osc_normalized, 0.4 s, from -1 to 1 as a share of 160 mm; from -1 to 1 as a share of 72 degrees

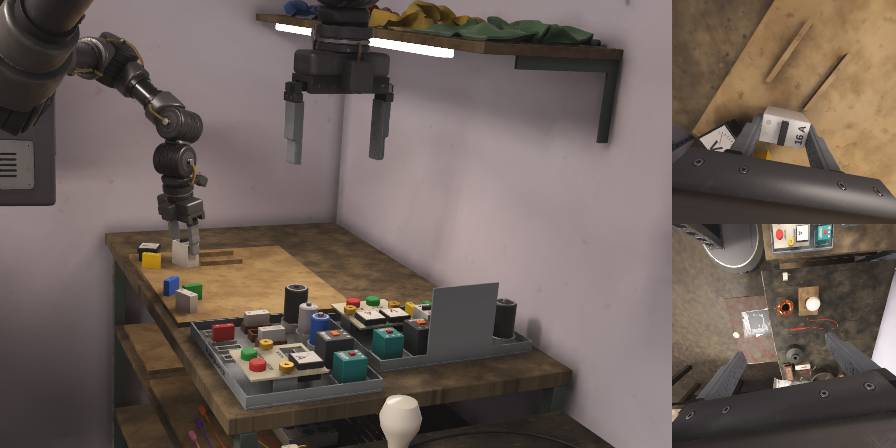R 461 -477 448, 0 0 -100, 97 26 0, 110. L 418 451 57, 15 9 -98, 51 -86 0, 55. Camera 128 -1478 628, 31 92 -25, 95 -30 7

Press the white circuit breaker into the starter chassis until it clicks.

[0.000, 0.000, 0.000, 0.000, 0.000, 0.000, -1.00, 0.004, -0.013, 0.168, 0.000, 0.000, 0.000, 0.22]
